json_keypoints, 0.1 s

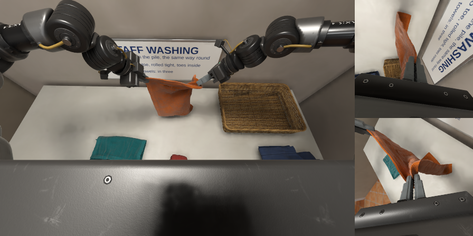R 515 -98 372, 7 67 -74, 80 -48 -36, 5. L 516 133 386, 36 -35 -86, 92 0 39, 3. Base. Head 0 63. Camera 114 0 818, 45 0 -89, 0 -100 0
{"right": {"points": [506.1, -178.0, 461.0, 504.4, -91.8, 376.6, 524.7, -104.2, 367.4]}, "left": {"points": [472.4, 174.8, 489.3, 526.4, 132.8, 390.0, 505.4, 132.8, 381.2]}, "base": [0.0, 0.0, 0.000], "head": [0.000, 1.099]}

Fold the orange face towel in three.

{"right": {"points": [522.2, -185.3, 472.9, 519.9, -93.9, 394.3, 540.1, -103.5, 386.2]}, "left": {"points": [483.8, 174.0, 505.8, 540.3, 132.8, 407.8, 522.1, 132.7, 399.4]}, "base": [0.1, 0.0, 0.000], "head": [-0.002, 1.098]}
